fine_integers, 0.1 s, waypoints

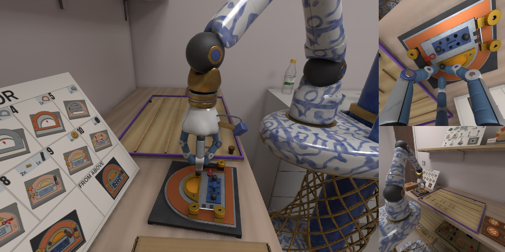R 449 269 65, 2 0 -100, 86 51 1, 18, tips 0 -17 146, 14 8 146, -15 9 146. Base. Camera 451 669 348, 5 -90 -42, -100 -6 1
44907,26884,6462,15478,27148,93,1792,0,-1726,14620,1430,790,14625,-1491,871,14608,0,0,0

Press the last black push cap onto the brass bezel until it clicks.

45018,26783,6599,15355,27215,103,2067,0,-1911,14621,1673,936,14624,-1555,922,14614,24,-59,-1
